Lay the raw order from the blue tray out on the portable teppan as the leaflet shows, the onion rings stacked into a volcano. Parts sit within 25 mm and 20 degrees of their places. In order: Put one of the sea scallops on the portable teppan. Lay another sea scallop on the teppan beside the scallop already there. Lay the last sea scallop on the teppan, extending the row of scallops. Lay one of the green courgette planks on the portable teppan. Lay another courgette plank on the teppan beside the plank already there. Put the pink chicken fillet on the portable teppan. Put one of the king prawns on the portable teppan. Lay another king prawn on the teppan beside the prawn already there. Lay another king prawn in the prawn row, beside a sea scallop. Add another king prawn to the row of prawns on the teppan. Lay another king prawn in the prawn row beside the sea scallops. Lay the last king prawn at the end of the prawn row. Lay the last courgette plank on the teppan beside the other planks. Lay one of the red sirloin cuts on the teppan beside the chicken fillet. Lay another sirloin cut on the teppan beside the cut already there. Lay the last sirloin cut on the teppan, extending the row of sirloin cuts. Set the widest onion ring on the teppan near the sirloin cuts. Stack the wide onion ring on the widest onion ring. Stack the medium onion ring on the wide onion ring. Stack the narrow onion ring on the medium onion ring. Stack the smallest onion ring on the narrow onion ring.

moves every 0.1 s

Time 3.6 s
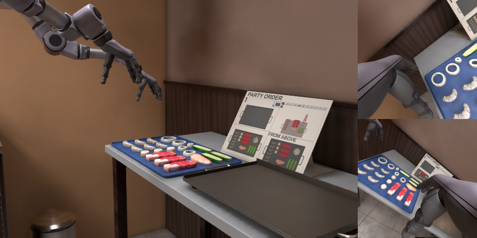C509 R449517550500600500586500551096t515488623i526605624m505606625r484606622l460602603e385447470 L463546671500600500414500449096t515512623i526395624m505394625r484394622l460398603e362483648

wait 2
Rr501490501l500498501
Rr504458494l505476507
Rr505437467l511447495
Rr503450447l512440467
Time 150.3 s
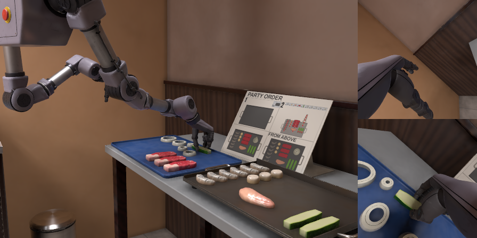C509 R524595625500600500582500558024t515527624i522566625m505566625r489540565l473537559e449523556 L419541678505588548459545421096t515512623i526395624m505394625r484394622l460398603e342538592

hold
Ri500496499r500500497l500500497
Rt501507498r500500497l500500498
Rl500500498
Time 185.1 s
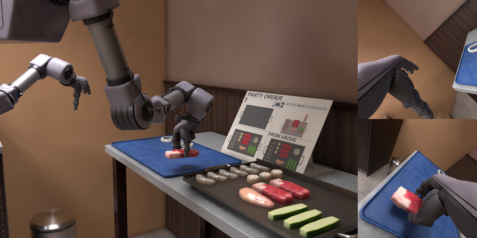C509 R503582561500600500456500590041t515519624i523575625m505575625r488542556l472540551e468533477 L397541615493588547481545413096t515512623i526395624m505394625r484394622l460398603e345538512

R525485483500515500500
R531489479500517500500
R536492476500518500500
R539496473500518500500
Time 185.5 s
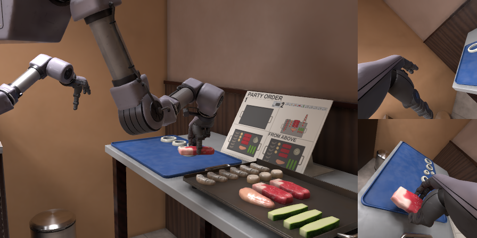C509 R516578551500600500480500598041t515519624i523575625m505575625r488543556l472540550e475533465 L397541615493588547481545413096t515512623i526395624m505394625r484394622l460398603e345538512

R540498473500518500500
R540498473500518500500
R541498472500518500500
R541498472500518500500
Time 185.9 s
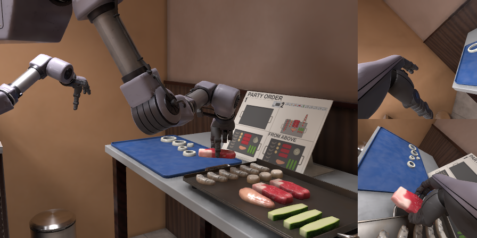C509 R533577540499600500506500600041t515519624i523575625m505575625r488543556l472540550e485529452 L397541615493588547481545413096t515512623i526395624m505394625r484394622l460398603e345538512

R541497473500518499500
R541497473500518499500
R540497472500518500500
R540498472500518500500
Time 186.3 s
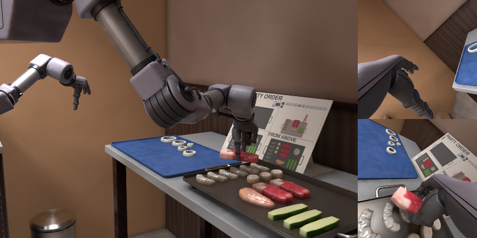C509 R550576528499600500532500595041t515519624i523575625m505575625r488543556l472540550e493523442 L397541615493588547481545413096t515512623i526395624m505394625r484394622l460398603e345538512

R541498472500519499500
R540498473500519499500
R540497474500518500500
R541499473500518500500
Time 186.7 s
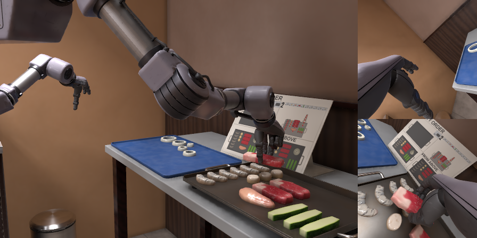C509 R568575516499600501557500582041t515519624i523575625m505575625r488543556l472540550e499516436 L397541615493588547481545413096t515512623i526395624m505394625r484394622l460398603e345538512

R541500473500518499500
R538503473499518499500
R537505474499518499500
R533508478500517500500
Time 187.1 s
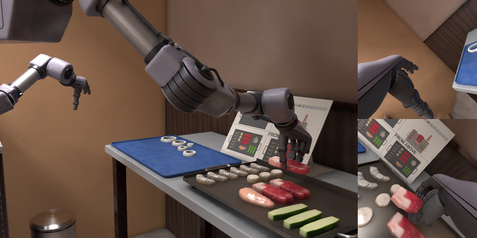C509 R584577504500600501577500564041t515519624i523575625m505575625r488543556l472540550e503513437 L397541615493588547481545413096t515512623i526395624m505394625r484394622l460398603e345538512

R528512482500515500500
R520517487500512499500
R512520492499508499500
R505519496
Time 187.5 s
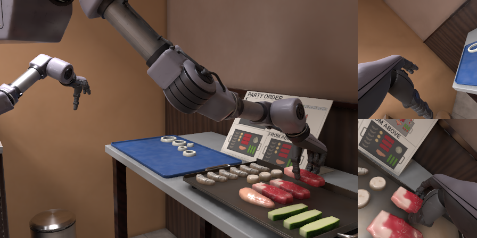C509 R592584499499600501586500552041t515519624i523575625m505575625r488543556l472540550e504514444 L397541615493588547481545413096t515512623i526395624m505394625r484394622l460398603e345538512

R501515500
R500508501
hold
R500500500
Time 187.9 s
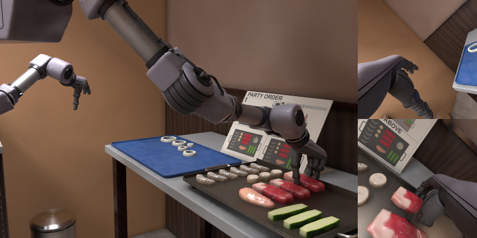C509 R592587499500600500586500552041t515519624i523575625m505575625r488543556l472540550e503516448 L397541615493588547481545413096t515512623i526395624m505394625r484394622l460398603e345538512

R500500499500501500500
hold
hold
R499502500
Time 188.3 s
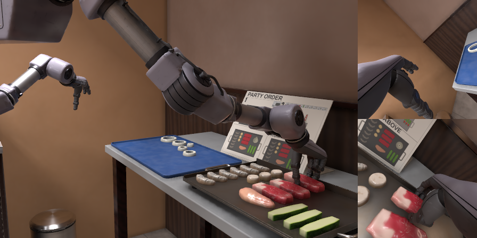C509 R592587499500600500586500551041t515519624i523575625m505575625r488543556l472540550e503516447 L397541615493588547481545413096t515512623i526395624m505394625r484394622l460398603e345538512

R499505500
R499506500
R499505500t502510499i500496500m500495499
Rt501503500i500499500m500498500
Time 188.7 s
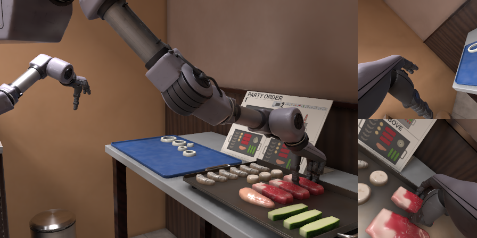C509 R591589499500600500586500551042t515519624i523576626m505575625r488543556l472540550e503516449 L397541615493588547481545413096t515512623i526395624m505394625r484394622l460398603e345538512

R499502500t500499500i500500499m500501500
R501501501i500500499
R502500501t499499500i500501500m500501500
R502496501m500502500
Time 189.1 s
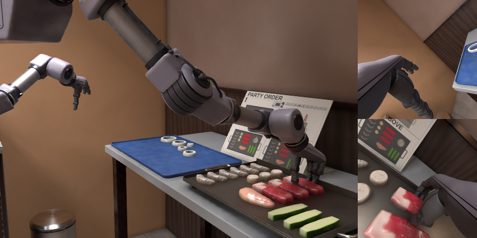C509 R591590499500600500586500551045t515516625i523577625m505575625r488543556l472540550e503516449 L397541615493588547481545413096t515512623i526395624m505394625r484394622l460398603e345538512

R501491501t500499500i500502501m500503500
R501485500i500501500m500503500
R500482499
R500479499500499500500r500499504l500499504
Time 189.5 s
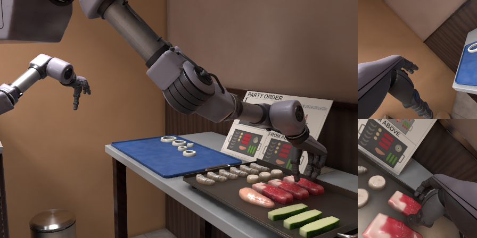C509 R592583499500600500586500551048t515515625i523578625m505579625r488543556l472540551e503515445 L397541615493588547481545413096t515512623i526395624m505394625r484394622l460398603e345538512

R500478501r500499505l501498505
R500485501r500499506l501498507
Rr500499505
Rr500499505l500500503
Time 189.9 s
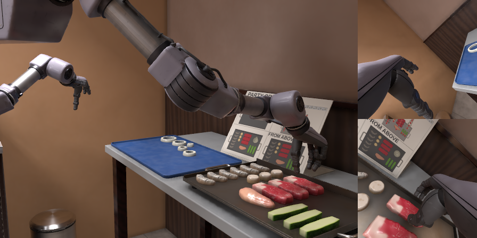C509 R592578499500600500586500552048t515515624i523578625m505579625r489541563l473538558e505513441 L397541615493588547481545413096t515512623i526395624m505394625r484394622l460398603e345538512

Rl500500502
hold
B503504501
B508510502
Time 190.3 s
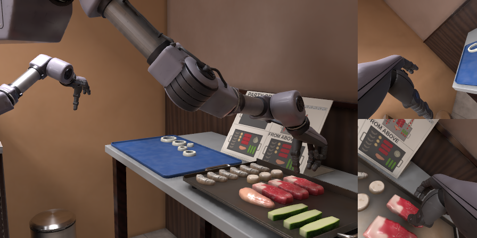C509 R591578500500600500585500552048t515515624i523578625m505579625r489540566l473538559e505513442 L397541616493588547481545413096t515512623i526395624m505394625r484394622l460398603e345538512

B514518504
R499500502 B519526505
B524533507
B528540508
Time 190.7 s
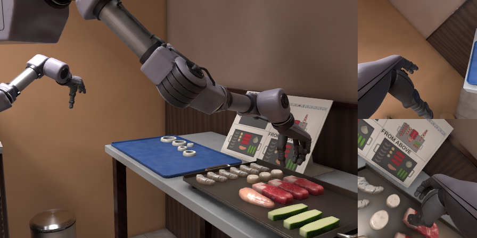C509 R584578517500600500585500553048t515515624i523578625m505579625r489540566l473538559e499513455 L388541629492588547483545413096t515512623i526395624m505394625r484394622l460398603e339538523

B531544509
B534548510
B537552511
B540555512
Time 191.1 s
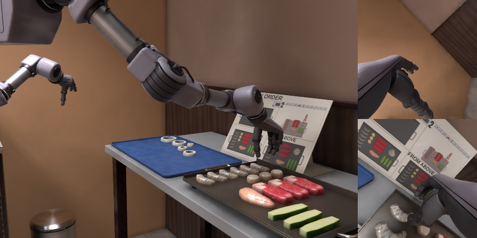C509 R571578546500600500583500556048t515515624i523578625m505579625r489540566l473538559e488513480 L371541652491588547485545412096t515512623i526395624m505394625r484394622l460398603e326538543

B541558512
B541557512
B541557512
B539554512
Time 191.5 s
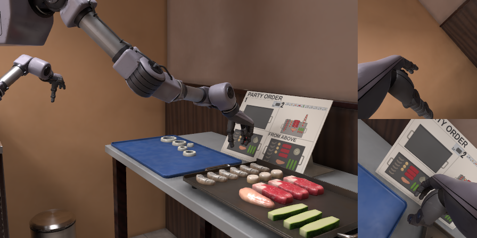C509 R554578580500600500581500559048t515515624i523578625m505579625r489540566l473538559e474513510 L350541678489588547489546412096t515512623i526395624m505394625r484394622l460398603e309539568

B538553511
B535550510
B532546509
B528539508
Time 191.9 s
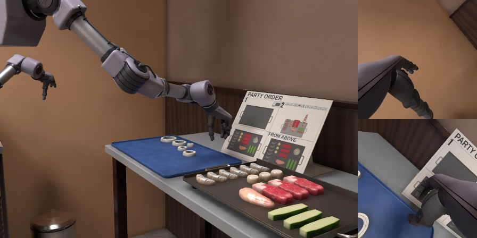C509 R538578606500600500579500561048t515515624i523578625m505579625r489540566l473538559e460513536 L332541699488588546491545411096t515512623i526395624m505394625r484394622l460398603e294538589

B525533507
B520527506
B514520505
B508512503
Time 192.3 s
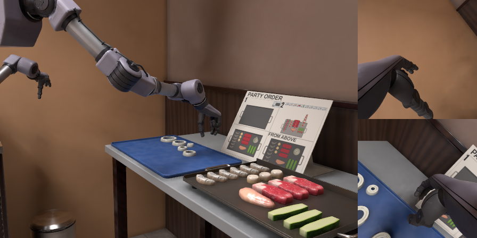C509 R530578621500600500578500563048t515515624i523578625m505579625r489540566l473538559e453513551 L322541710487588546493545411096t515512623i526395624m505394625r484394622l460398603e285538600

hold
hold
hold
hold
